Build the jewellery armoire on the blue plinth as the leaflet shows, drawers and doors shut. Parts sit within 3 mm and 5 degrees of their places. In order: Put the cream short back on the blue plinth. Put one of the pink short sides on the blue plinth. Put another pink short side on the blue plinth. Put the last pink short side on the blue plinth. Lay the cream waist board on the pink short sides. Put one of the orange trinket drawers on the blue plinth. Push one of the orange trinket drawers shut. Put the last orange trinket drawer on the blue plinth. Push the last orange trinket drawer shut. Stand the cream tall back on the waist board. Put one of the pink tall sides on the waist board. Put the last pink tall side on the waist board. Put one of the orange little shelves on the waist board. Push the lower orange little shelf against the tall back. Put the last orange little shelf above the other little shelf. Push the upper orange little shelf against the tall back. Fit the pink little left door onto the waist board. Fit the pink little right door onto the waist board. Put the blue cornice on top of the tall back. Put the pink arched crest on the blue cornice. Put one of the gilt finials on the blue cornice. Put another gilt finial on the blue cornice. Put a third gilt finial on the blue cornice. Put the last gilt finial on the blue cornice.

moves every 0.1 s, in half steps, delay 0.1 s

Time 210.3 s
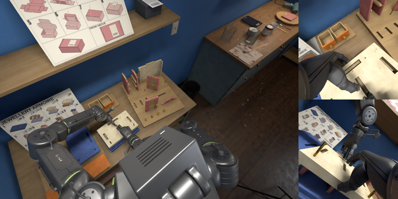C558 R463735330464585538445448565060t512501604i519574605m506573605r492534556l482533550e563691316 L446735347549583473548448429063t513499604i520423605m505423605r492466556l482467550e403647286

R499498506t503523500 L510504492t500505500i499509502m500507501
R503498503 L508504493i499509502m499506501
R504498500t503522500m500502500 L505504498i499508502m499506501
R508500497 L502504501i499508501m499505500
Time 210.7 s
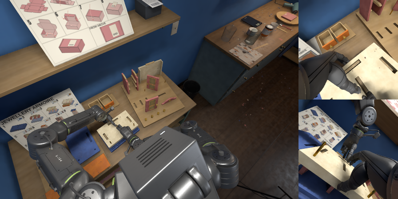C558 R463735330464585538445447565064t512502605i520578605m506578605r492534556l482533550e563691316 L446735347549583472548448429070t513504604i520422606m505422606r492466556l482467550e403647286

R510498493t502519500 L498504504i499507501m500504500
R511498490 L495504506i499505500m500503500
R512498488t501514500 L494502508i499503500m500501500
R509498491t501510500 Li500501500m500499500
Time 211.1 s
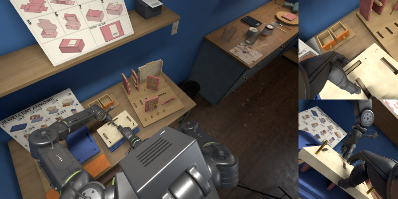C558 R464735329463585538445447564055t514510606i520579605m506579605r492534556l482533550e564691316 L445736349550582471547447429067t513504604i519425607m505424606r492466556l482467550e404648287

Rt500505499 Li500499500m500496500
Rt500501499 Li501494499m500494500
Rt500498499 Li501493499m500495500
Rt499495500 Li501494499
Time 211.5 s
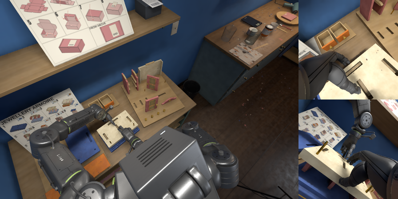C558 R465735328463584539445446564052t514513605i520579605m506579605r492534556l482533550e565692316 L445736349550582471547446430071t513504604i519422606m505420606r492466556l482467550e404648287

Rt499493500
Rt499491500 Lm500499500
R503498497t499491500
L503498499
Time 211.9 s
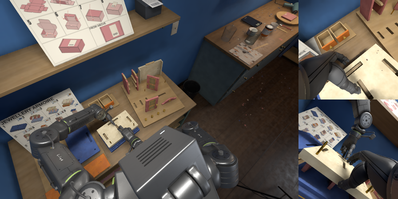C558 R465735328463584539445446564061t513505605i520579605m506579605r492534556l482533550e565692316 L444736349550582471547446430074t513504604i520418606m505418606r492466556l482467550e404648287

hold
hold
hold
R507470494 L498472504t500494500i500505500m500505500
R516444494500498500500e524490511 L491452509503500503500t500488500i500510500m500510500
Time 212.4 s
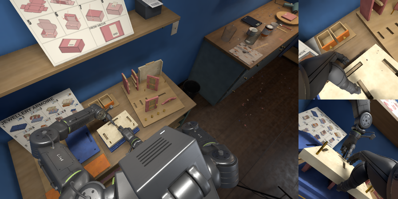C558 R465735328463584539445446564065t512500605i520579605m506579605r492534556l482533550e565692315 L444736349550582471547446430074t513504604i520418606m505418606r492466556l482467550e404648287

R543420507497488497500e561472526 L476454524509500513500t500488500i500511500m500511500
R567414522497478492500e591448542 L461476533516500523500t500489500i500510500m500511500
R571426528498474490500 L460496534518500524500t500489500i500510500m500512500
R561442526499476493500 L467506529514500522500t500497500i500504500m500505500
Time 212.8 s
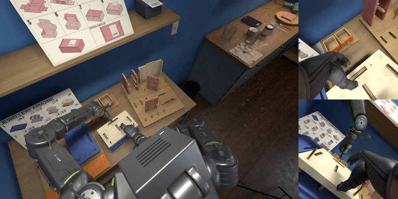C558 R471724329463586535440448561065t512500605i520579605m506579605r492534556l482533550e572688319 L440730353544586475550453427046t513490605i520431606m505431606r492466556l482467550e403645287

R548456520498482495500e554432540 L472508522512500517500t500490498i499504499m500505498r500500499l500500499e509496513
R541462517498484495500e538420546 L475508517510500516500t499500500i500503500m500503500r500501500l501500500
R530464507497484497500e499366579 L475508515511500514500t500497500i500505500m501504500r500500501
R538462513498482495500e462288601 L474510519512500517500t501492499i500505499m500504499r500500499
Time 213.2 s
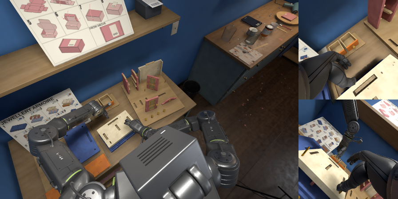C558 R479717332462587531432451555065t512500605i520579605m506579605r492534556l482533550e583678325 L435732358536591481554463424033t512483604i520437605m505438605r492467555l482467550e404644288

R560454528498478490500e468254589 L466512526517498521500t500501500i500501500m500501500r500499500
R583442545498474486500e514268551 L455518535521498527500t500497500i500503500m500502500
R599428552497470483500e567308507 L448522540522498532500t500502501i500499501m500499501
R606416551495466482500e604338475 L444522545527500537500
